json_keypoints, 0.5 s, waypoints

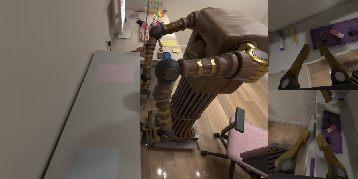R 423 181 823, 10 77 -63, 99 -12 1, 21. L 484 385 825, 76 -8 -64, -11 -99 0, 21. Camera 488 632 1530, -1 -65 -76, -100 -3 4
{"right": {"points": [411.5, 88.0, 898.3, 403.1, 183.1, 822.7, 443.8, 178.1, 823.0]}, "left": {"points": [392.9, 394.7, 902.2, 482.0, 364.4, 825.1, 486.6, 405.1, 825.3]}}

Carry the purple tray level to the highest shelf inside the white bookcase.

{"right": {"points": [393.7, 87.4, 913.3, 384.4, 182.5, 837.8, 425.1, 177.7, 837.9]}, "left": {"points": [355.0, 394.8, 915.9, 444.0, 363.9, 838.9, 448.8, 404.6, 838.9]}}
